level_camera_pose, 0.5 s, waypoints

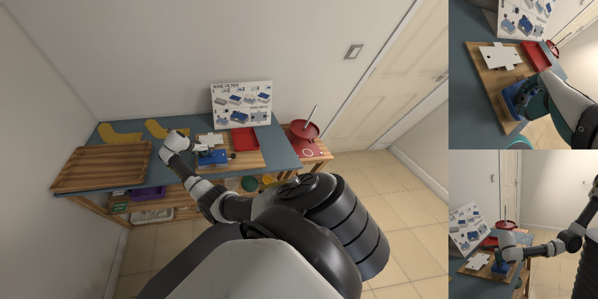R -129 645 506, 0 100 0, 75 0 66, 25, tips 15 27 124, 24 67 125, 6 67 125, -10 40 64, -21 39 58. Base. Head -41 50. Camera 1539, 0 77 64, 100 0 0
R468661377500600500575500566025t500500500i500500500m500500500r500500500l500500500 B500500500 E500500

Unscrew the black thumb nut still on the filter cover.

R468661376500600500521500598010t503524492i498487496m500488495r500500496l501501496 E501500
